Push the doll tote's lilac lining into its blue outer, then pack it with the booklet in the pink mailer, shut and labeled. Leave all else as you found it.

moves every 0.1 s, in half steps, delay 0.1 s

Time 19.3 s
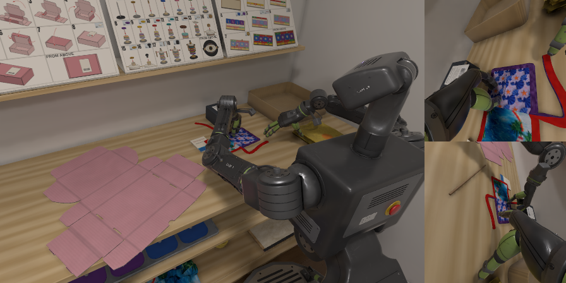C535 R585665499508597524400506506096t516472616i523624615m504632618r490538559l479538555e676633471 L531676517498600495465495407026t515461624i521420625m504420626r490462558l479462555e508641425

L499506498
hold
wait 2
L499500496
hold
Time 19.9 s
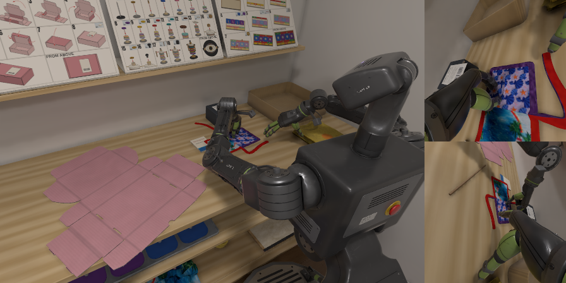C535 R585665499508597524400506506096t516472616i523624615m504632618r490538559l479538555e676633471 L531677517498600495465495407026t515461624i521420625m504420626r490462558l479462555e508642425

L499504498
L499506498
L499506496
Lm500499500
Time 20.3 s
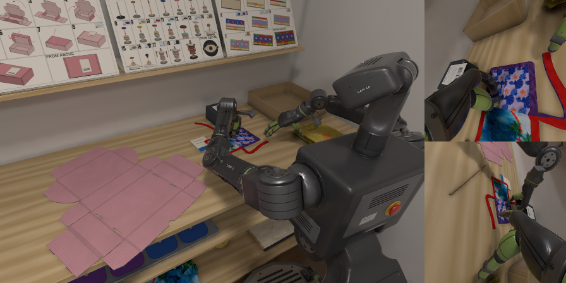C535 R585665499508597524400506506096t516472616i523624615m504632618r490538559l479538555e676633471 L531677517498600496465496407026t515461624i521420625m504421625r490462558l479462555e508642425

L497506497
hold
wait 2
L504506492497502500500
L509504489
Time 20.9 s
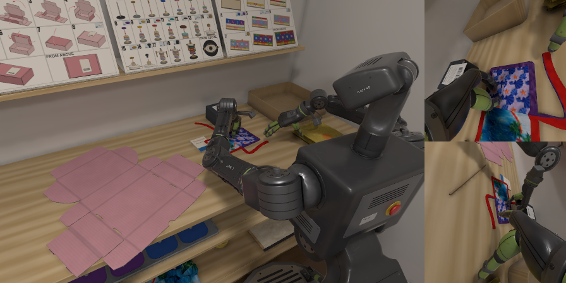C535 R585665499508597524400506506096t516472616i523624615m504632618r490538559l479538555e676633471 L531677517498600496465496407026t515461624i521420625m504420625r490462558l479462555e508642424

L520504483498506501500
L529504478498510501500
L535504476497514500500
L538504473497514500500
